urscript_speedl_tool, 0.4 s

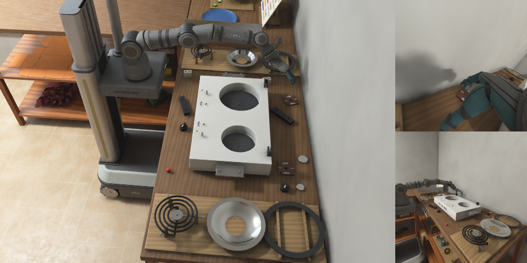R 406 1070 1297, 43 90 10, 43 -10 -90, 81, tips 13 -8 104, 18 86 105, 3 87 105. Base. Camera 1140, 0 74 67, 100 0 0

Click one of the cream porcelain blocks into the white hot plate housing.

speedl(in_tool([-0.114, -0.135, -0.035, -0.14, -0.49, 0.61]), a=5)
rq_move(112)
set_thumb([0.000, 0.033, 0.001])
set_index([0.000, -0.034, 0.001])
set_middle([0.000, -0.036, 0.000])
set_base([0.000, 0.000, 0.000])
